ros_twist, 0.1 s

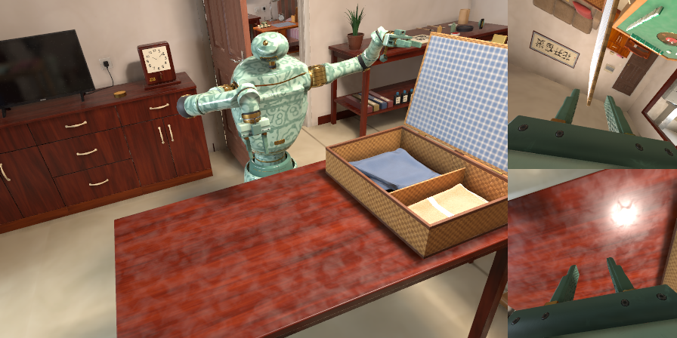R 607 -275 980, 22 1 -98, 5 100 2, 50. L 514 476 1223, 100 -1 -1, 0 98 -22, 44. Base. Camera 1695 -648 1596, -82 26 -51, 36 93 -10

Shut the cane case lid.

right_twist: {linear: {x: 0.000, y: 0.000, z: 0.000}, angular: {x: 0.00, y: 0.00, z: 0.00}}
right_gripper: {position: 0.050}
left_twist: {linear: {x: 0.003, y: 0.001, z: -0.001}, angular: {x: 0.00, y: 0.00, z: 0.00}}
left_gripper: {position: 0.044}
cmd_vel: {linear: {x: 0.000, y: 0.000}, angular: {z: 0.00}}
